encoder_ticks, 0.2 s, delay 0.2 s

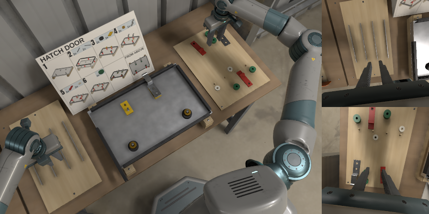R joints 89 56 -85 84 -91 94 28, 651 -452 87, -1 0 -100, 2 100 0, 43. L joints 97 65 -87 116 -84 97 -128, 518 370 137, 0 0 -100, 0 -100 0, 26. Torso joints 671. Base. Camera 139 155 1169, 31 -20 -93, -53 -85 0
3059,2689,1082,2999,1015,3119,2372,43,3147,2784,1059,3368,1096,3146,591,26,671,0,0,2048

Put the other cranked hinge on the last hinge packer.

3032,2709,1065,2865,1000,3072,2217,43,3147,2784,1059,3368,1096,3146,591,26,671,0,0,2048
